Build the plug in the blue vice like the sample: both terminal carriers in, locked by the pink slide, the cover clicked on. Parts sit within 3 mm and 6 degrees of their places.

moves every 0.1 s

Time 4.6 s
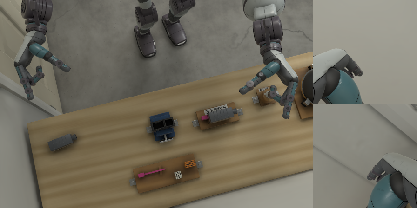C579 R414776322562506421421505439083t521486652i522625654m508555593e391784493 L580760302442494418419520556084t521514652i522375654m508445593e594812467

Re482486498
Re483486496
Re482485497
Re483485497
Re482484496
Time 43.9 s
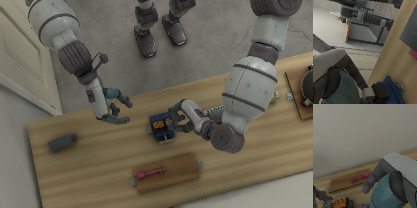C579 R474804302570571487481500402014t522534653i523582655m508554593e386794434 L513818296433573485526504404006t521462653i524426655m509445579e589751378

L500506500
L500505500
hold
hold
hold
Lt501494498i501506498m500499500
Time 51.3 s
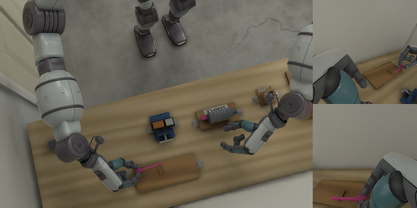C579 R479830255568571516523500403001t522543652i524573654m509556579e404787381 L561814282430570513519500598019t521470653i523414655m509446593e636747404

R473490544501502499500t502512497i502489497
R473492549501502499500
R476494549i501488496
R485498545501501499500t502512497i502487496
R494500537501501499500
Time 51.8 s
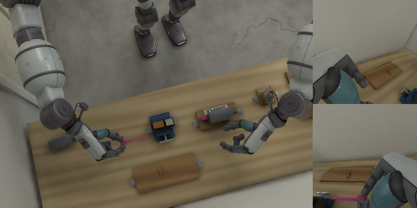C579 R467826280569571513518500402000t522544652i524573654m509556578e384786405 L560814282430570513519501598019t521470653i523414655m509446593e636747404

R499502526
R501501515
R502501507
R500501502501500500500
R500501500
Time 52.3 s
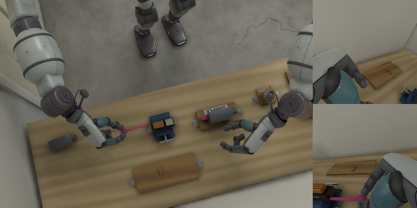C579 R467826288569571513518500402000t522544653i525573654m509556578e380785412 L561814282430570513519500598019t521470653i523414655m509446593e636747404

hold
hold
R502500500501502500500
R503500500501504500500
R504500501t503513496e498498502
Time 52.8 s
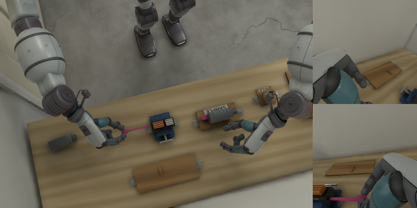C579 R468826288570571511514502401000t522544653i525573654m509556578e380785413 L561814282430570513519500598019t521470653i523414655m509446593e636747404

R504500501500501501500
R504499501
R504501501
R504500501
R505499501
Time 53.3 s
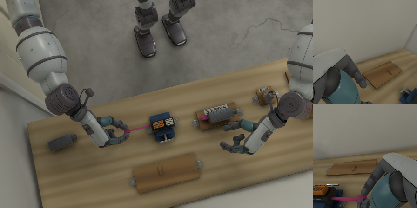C579 R470826289569571511514502401000t522544653i525573654m509556578e380785412 L561814282430570513519500598019t521470653i523414655m509446593e635747405

R506500501
R506500501
R505500501
hold
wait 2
R501500501t501513496
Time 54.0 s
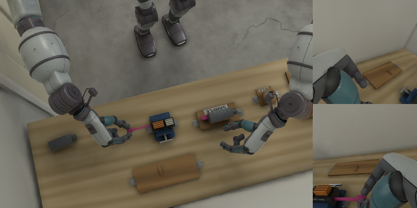C579 R472826289569571511514502401000t522544653i525573654m509556578e381786412 L561814282430570513519500598019t521470653i523414655m509446593e635747405

R502500501
R505500501
R510500502
R514500504
R517500505
